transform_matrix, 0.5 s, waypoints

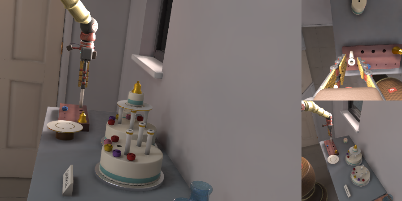R 627 154 153, 0 -1 -100, -38 -93 1, 34. Base. Camera -105 -1398 509, 58 78 -22, 81 -56 15
matrix: 0.926 -0.377 0.002 0.627 -0.377 -0.926 -0.011 0.154 0.006 0.009 -1.000 0.153; gripper: 0.034
base: 0.000 0.000 0.000

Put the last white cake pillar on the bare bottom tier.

matrix: 0.926 -0.377 0.003 0.627 -0.377 -0.926 -0.011 0.154 0.007 0.009 -1.000 0.153; gripper: 0.011
base: 0.000 0.000 -0.001
